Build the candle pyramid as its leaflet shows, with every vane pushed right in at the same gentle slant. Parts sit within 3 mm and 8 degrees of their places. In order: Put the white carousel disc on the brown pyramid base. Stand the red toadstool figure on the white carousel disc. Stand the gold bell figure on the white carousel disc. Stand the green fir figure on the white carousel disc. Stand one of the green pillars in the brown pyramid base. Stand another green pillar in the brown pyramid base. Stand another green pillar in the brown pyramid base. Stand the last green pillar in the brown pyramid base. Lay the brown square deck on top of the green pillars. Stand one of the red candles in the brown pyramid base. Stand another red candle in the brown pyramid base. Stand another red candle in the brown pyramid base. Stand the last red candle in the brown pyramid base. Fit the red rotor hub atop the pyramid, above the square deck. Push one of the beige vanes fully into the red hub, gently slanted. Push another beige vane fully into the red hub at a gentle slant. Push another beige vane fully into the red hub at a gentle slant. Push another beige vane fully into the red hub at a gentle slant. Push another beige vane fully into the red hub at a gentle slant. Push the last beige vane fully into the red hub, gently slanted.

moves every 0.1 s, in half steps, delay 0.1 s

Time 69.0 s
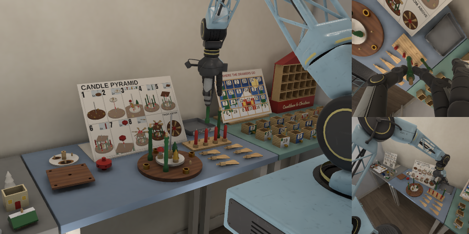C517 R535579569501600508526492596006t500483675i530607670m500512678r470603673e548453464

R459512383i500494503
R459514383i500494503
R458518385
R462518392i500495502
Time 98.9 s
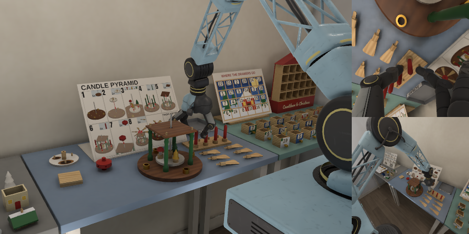C517 R524611561502598521408494540030t500471676i530624657m500524678r470624657e549460472

Rt500502500i500500499m500501500r500500499
Rt500501500m500501500r500501499
Rt500503500m500499501
Rt500504500
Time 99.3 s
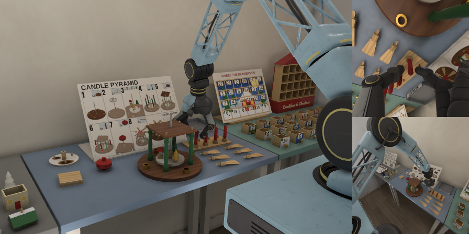C517 R524611560502598521408493540027t500472676i530621660m500523677r470620661e549460472

Rt500504500
Rt500504500m500496500
Rt500504500m500496500r500502498
Rt500504500m500496500
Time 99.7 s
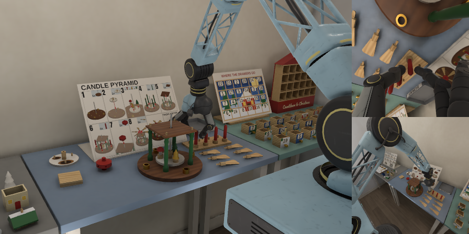C517 R524611560502598521408493540018t500477676i530619662m500519678r470623659e549460472

Rt500504500m500496500
Rt500504500m500496500
Rt500504500m500495500
Rt500502499i500505496m500496498
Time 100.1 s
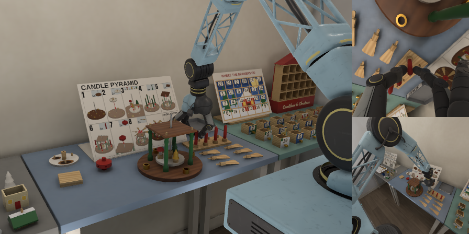C517 R524611560502598521408493540011t500481676i530619662m500515678r470622659e549460472

Rt500505498i500502498m500490496r500499500
Rt500509496i500498502m500484493r500495504
R500486500t500510496i500493505m500484493r500493506
R500466500t500511496i500493506m500484493r500494505
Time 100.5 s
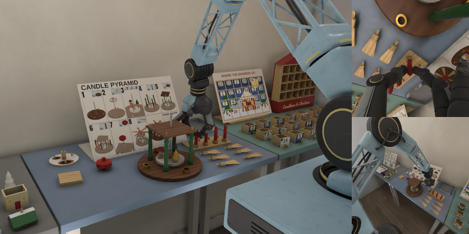C517 R524610560502598521408493540008t500482675i530617664m500514678r470615666e550459472

R500438500i500493505m500484493r500495503
R499418498i500492505r500495503
R490398492i500492505e509452448
R482386481500502500500e505446437
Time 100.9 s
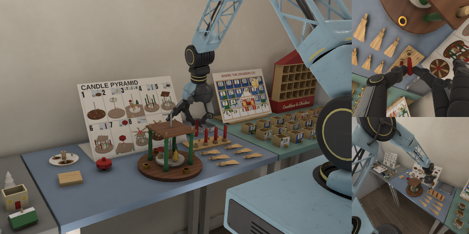C517 R524597560502598522408493540008t500482675i530608670m500514677r470605672e552454467

R466388462500506500500i500494504r500504497e502446429
R457398446499510498500
R442416432499512498500
R430434420499512498500i500500499
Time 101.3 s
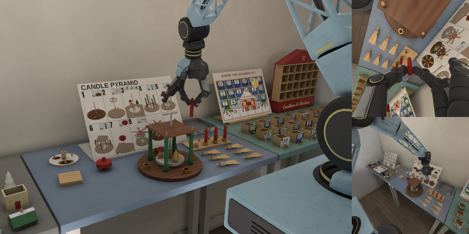C517 R514572549503597522411493545008t500482675i530601674m500514677r470602674e552440448

R425450412499512498500
R421460409497514499500i500500499
R419464409497514499500i500496502r500506496
R421468409500514500500i500494503
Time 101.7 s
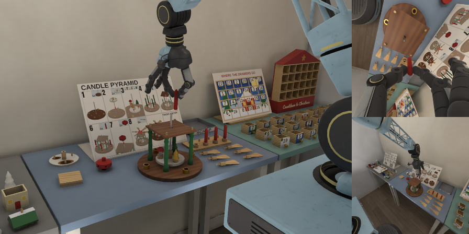C517 R500563532505598521415493553008t500482675i530601673m500514677r470602674e549436437

R424482410500514500500
R429498414497514499500
R438526430497510499500
R452550445500508500500
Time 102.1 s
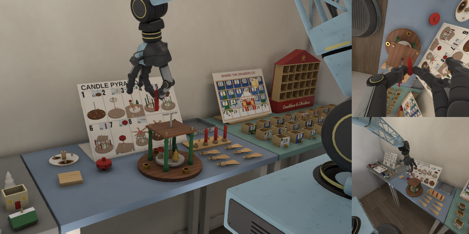C517 R483562512508598521421493561008t500482675i530596676m500514677r470603674e543434426

R469566463500506500500
R482572478
R492572491
R498568497
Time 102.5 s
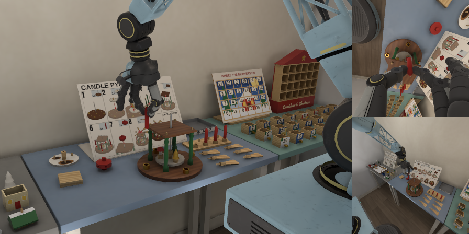C517 R478577506509598520423494564008t500482675i530596676m500514677r470603674e535438428

R500568500
R500568500
R500566500
R502566499
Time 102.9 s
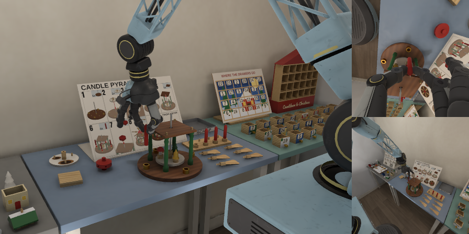C517 R478591506509598520423494564008t500482675i530596676m500514677r470603674e528444433

R502562499
R500556500
R500536500
hold
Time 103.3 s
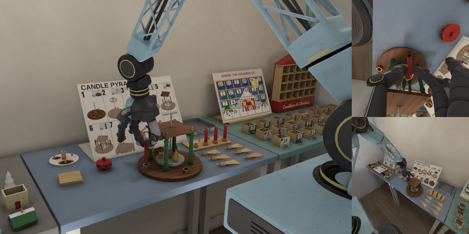C517 R478602506509598520423494564008t500482675i530596676m500514677r470603674e524448436

hold
hold
R500508500498502501500
R500518500
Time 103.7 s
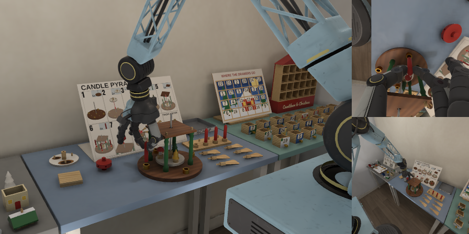C517 R478604506508598520423494564008t500482675i530596676m500514677r470603674e523449437

R500520500
R500516500
hold
hold
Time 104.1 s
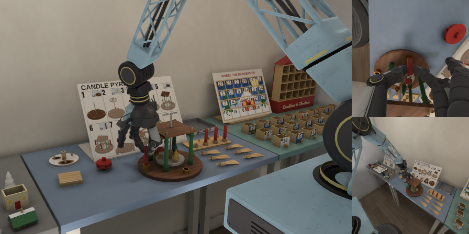C517 R478607506508598519424494564008t500482675i530596676m500514677r470603674e521451438

hold
R499510498
R500518500502500499500
R500514500
hold
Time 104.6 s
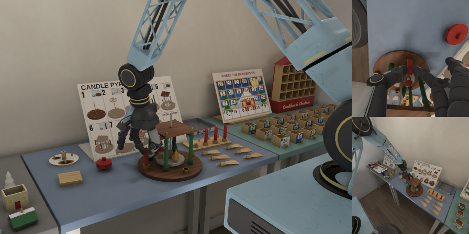C517 R478609506508598520424494564008t500482675i530596676m500514677r470603674e520452438

hold
hold
Rt500508497i500499500m500488495r500504497
Rt500503499m500496499r500502499
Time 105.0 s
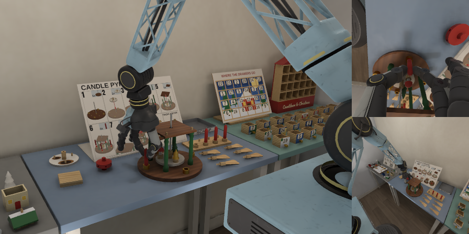C517 R478609506509598520424494564008t500482675i530596676m500514677r470603674e519452438

Rt500499500i500501500m500501500r500501500
Ri500501500
Rt500499500
Rt500499500m500500499r500499500
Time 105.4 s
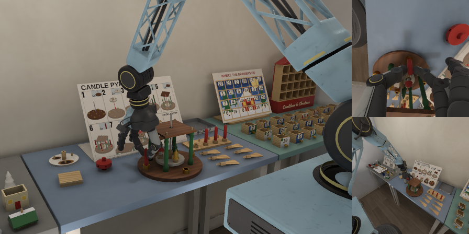C517 R478609506509598520424494564012t500480675i530596676m500516678r470603673e519452438

Rt500496500i500505497m500504500r500504498
Rt500492500i500513493m500509500r500510493
Rt500491500i500517490m500509500r500515490
Rt500495500i500518488m500506500r500515489
Ri500515489r500512491
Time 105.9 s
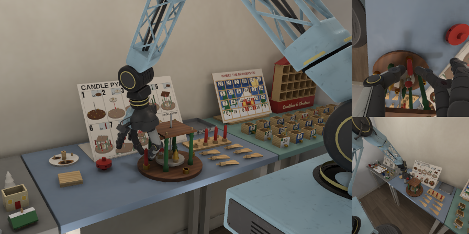C517 R478609506509598520424494564025t500474676i530607670m500523678r470611668e519452438

Ri500511491r500507494
R500496500i500507494r500504496
R497472495r500504496
R496442489r500504496
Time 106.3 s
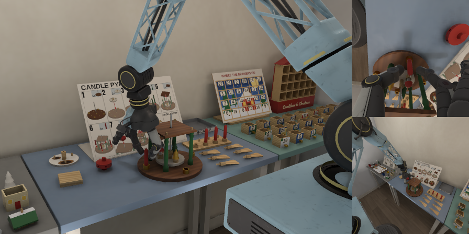C517 R478609506509598520424494564029t500472676i530622659m500525678r470621660e519452438

R494410482500502500500i500501499
R495390484499504498500
R504380500499512498500
R520382523500522500500i500501500
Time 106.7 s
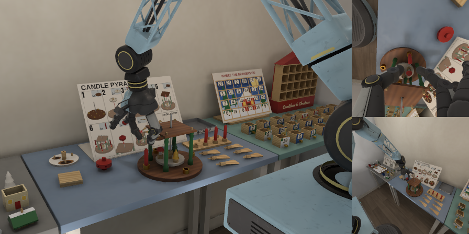C517 R477589503509598520425493566029t500472676i530624657m500525678r470620661e530441429

R544404555498536501500
R562430582497546499500
R572460599497552499500
R576480606499554498500
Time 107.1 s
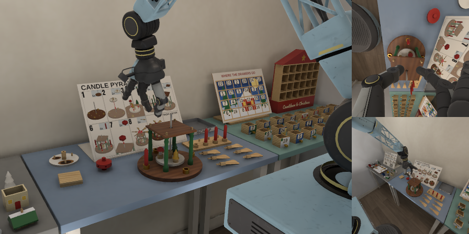C517 R487570516514598516446494584029t500472676i530625657m500525678r470620661e536439431

R577490608499554498500
R577492608499554498500
R577494608502552499500
R576496606502552499500
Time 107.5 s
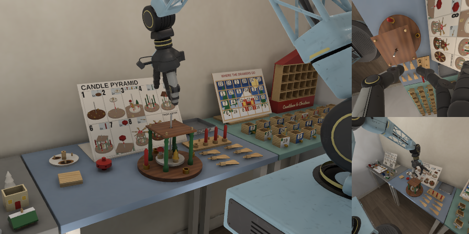C517 R504567539519598508484495599029t500472676i530625657m500525678r470620661e535446444

R576504602502550499500
R573518596502546499500
R569538582503540501500
R562558566503532501500
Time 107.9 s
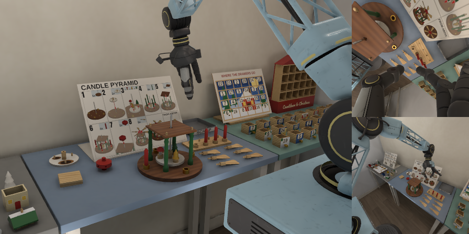C517 R519569560521598501521494598029t500472676i530625657m500525678r470620661e534457460

R549576541500520500500
R534586519500510500500
R524592505
R521588500
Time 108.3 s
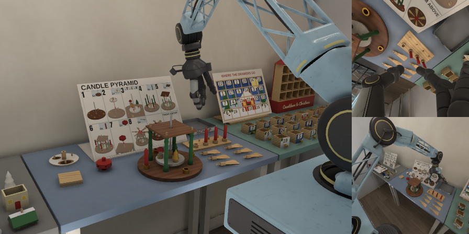C517 R528584568521598497534495594029t500472676i530625657m500525678r470620661e534465468

R518578499
R514560496
R508532498
R503510501
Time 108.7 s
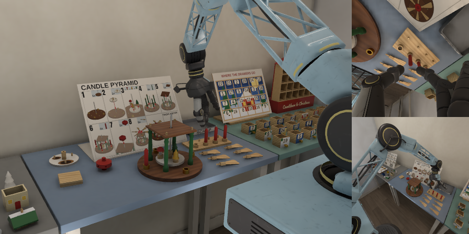C517 R532600567521598498534495594029t500472676i530625657m500525678r470620661e533471473

hold
hold
R506520499
R511542498502500499500
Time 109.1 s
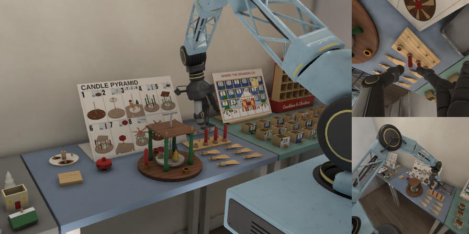C517 R532602568521598498533494594029t500472676i530625657m500525678r470620661e533471474

R511548498
R508536498
R506518499
hold
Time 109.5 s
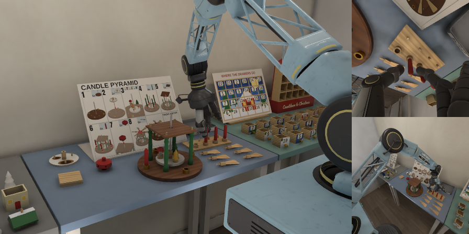C517 R535611567522598499533494594029t500472676i530625657m500525678r470620661e532475476

R500500500
hold
Rt500501500m500499500r500504496
Rt500504500m500496500
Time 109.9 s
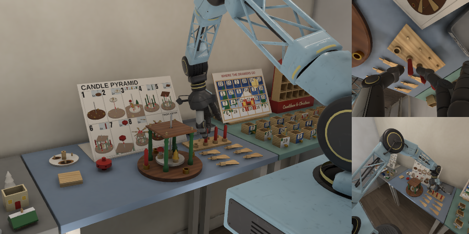C517 R535611567522598499533494594029t500472676i530625657m500525678r470620661e532475476

hold
Rt500504500m500496500
Rt500504500m500496500
Rt500504500m500496500
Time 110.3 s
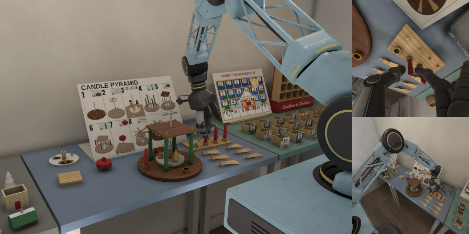C517 R535611567522598499533494594021t500476675i530625657m500521678r470620661e532475476

Rt500504500m500496500
Rt500504500m500496500
Rt500504500m500496500
Rt500504500m500496500
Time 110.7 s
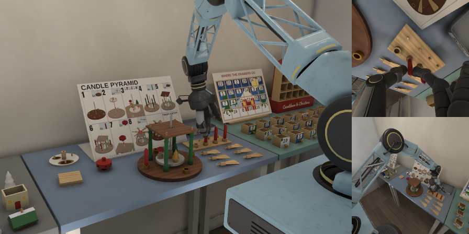C517 R535611567522598499533494594012t500481675i530625657m500516678r470620661e532475476

Rt500501500m500497499
Rt500505498i500497502m500491496r500502498
Rt500509496i500493506m500485493r500498501
Rt500510496i500493506m500484493r500495504
